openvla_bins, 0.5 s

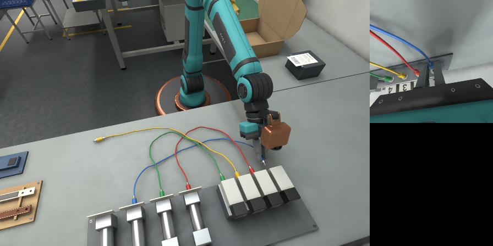R 254 108 629, 18 96 20, 97 -21 13, 13. Camera 625, -3 -60 -80

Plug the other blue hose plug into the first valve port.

131 139 120 130 129 130 1
